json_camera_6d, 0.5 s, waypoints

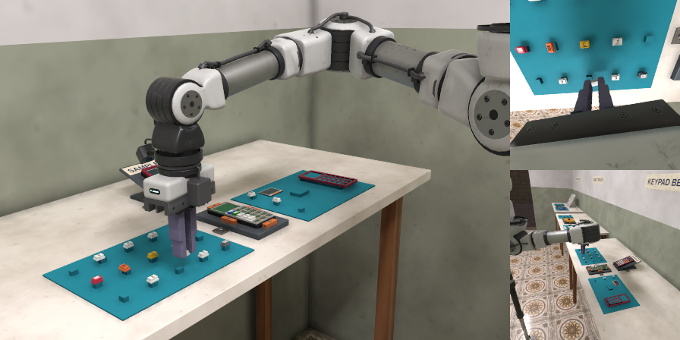R -108 117 812, 1 96 29, 51 -26 82, 12. Base. Camera 386, -1 -96 -29
{"arm": {"position": [-0.108, 0.117, 0.812], "rotation": [-0.858, -0.138, 0.494, 0.513, -0.256, 0.820], "gripper": 0.012}, "base": [0.000, 0.000, 0.000]}

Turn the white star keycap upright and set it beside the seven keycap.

{"arm": {"position": [-0.075, 0.083, 0.851], "rotation": [-0.924, 0.127, -0.360, -0.381, -0.261, 0.887], "gripper": 0.010}, "base": [0.000, 0.000, 0.000]}
